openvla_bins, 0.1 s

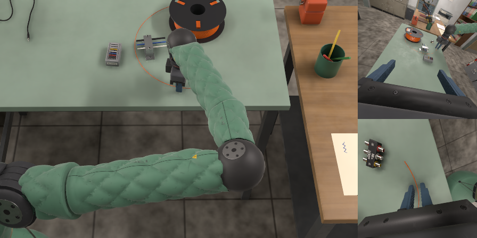R 3 -109 1681, -2 54 84, -17 83 -54, 17. L -487 -459 1638, 88 32 35, -3 77 -64, 110. Camera 2166, 2 -54 -84

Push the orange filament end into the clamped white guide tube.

128 127 127 128 128 128 20 128 128 128 128 128 128 255
